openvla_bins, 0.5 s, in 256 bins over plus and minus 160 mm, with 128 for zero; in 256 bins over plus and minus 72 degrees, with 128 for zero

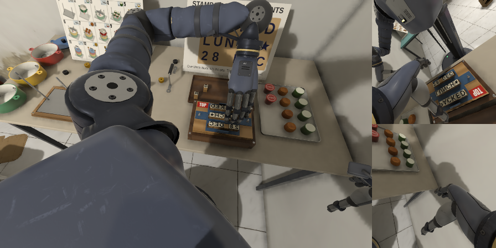R 420 184 400, 0 50 87, 83 -48 28, 96, tips 15 -12 123, 21 106 124, 4 106 125, -13 107 122, -28 104 102. L 139 -73 488, 1 50 87, 17 -85 49, 96, tips 15 30 113, 21 -123 113, 4 -123 115, -13 -124 110, -29 -118 91. Base. Head 56 60. Camera 549, 0 -50 -87

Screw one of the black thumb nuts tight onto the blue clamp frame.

128 128 128 128 128 128 255 128 128 128 128 128 128 128 128 128 128 128 128 128 128 128 128 128 128 128 128 128 207 129 115 136 123 142 136 130 190 102 130 193 106 133 186 129 128 128 128 128 128
